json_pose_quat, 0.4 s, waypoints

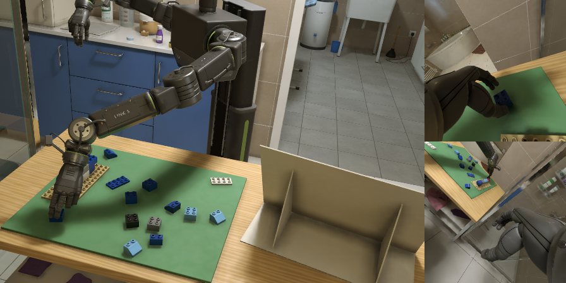R 439 -242 267, 0 0 -100, 61 79 0, 53, tips 13 6 104, 20 72 106, 6 72 105, -8 34 55, -18 33 50. L 703 435 46, 24 -11 -97, -40 -91 0, 45, tips 13 -11 104, 20 -69 106, 5 -67 105, -8 -34 56, -18 -33 50. Base. Camera 863 1365 742, -48 -74 -47, -86 50 9
{"right": {"position": [0.439, -0.242, 0.267], "rotation": [0.001, 0.320, 0.947, 0.000], "gripper": 0.053, "thumb": [0.013, 0.006, 0.104], "index": [0.020, 0.072, 0.106], "middle": [0.006, 0.072, 0.105], "ring": [-0.008, 0.034, 0.055], "little": [-0.018, 0.033, 0.050]}, "left": {"position": [0.703, 0.435, 0.046], "rotation": [0.028, 0.970, -0.204, 0.128], "gripper": 0.045, "thumb": [0.013, -0.011, 0.104], "index": [0.020, -0.069, 0.106], "middle": [0.005, -0.067, 0.105], "ring": [-0.008, -0.034, 0.056], "little": [-0.018, -0.033, 0.050]}, "base": [0.000, 0.000, 0.000]}

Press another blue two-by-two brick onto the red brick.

{"right": {"little": [-0.017, 0.033, 0.050]}, "left": {"position": [0.704, 0.435, 0.026], "rotation": [0.027, 0.970, -0.204, 0.129], "gripper": 0.031, "thumb": [0.013, -0.017, 0.105], "index": [0.020, -0.061, 0.106], "middle": [0.005, -0.059, 0.105], "ring": [-0.008, -0.034, 0.055], "little": [-0.018, -0.033, 0.049]}}
